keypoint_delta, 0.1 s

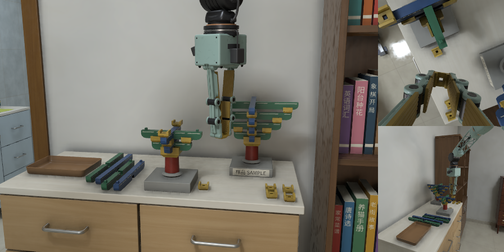R 83 201 1005, 1 100 0, 67 -1 74, 27. Camera 378, 0 19 98, 100 1 0

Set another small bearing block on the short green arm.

R481485513521500518479500481
